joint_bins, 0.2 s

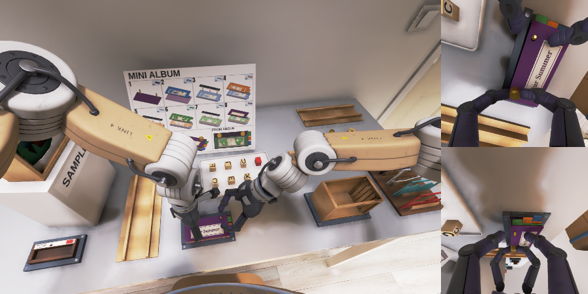R joints 70 26 -103 102 -39 -6 -30, 305 -25 37, -7 58 -81, -99 -10 1, 32, tips 0 -24 146, 0 24 147. L joints 94 -8 -129 99 -51 -2 -140, 295 67 20, 0 1 -100, -90 -43 -1, 12, tips 0 15 129, 0 -13 130. Torso joints 600. Base. Camera 93 -6 605, 63 -3 -77, -5 -100 0

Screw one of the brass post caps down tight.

128 128 128 128 128 128 128 74 128 128 128 128 128 128 128 128 128 128 129 128 125 0 128 128 128 128 128 128 128 128 128 128
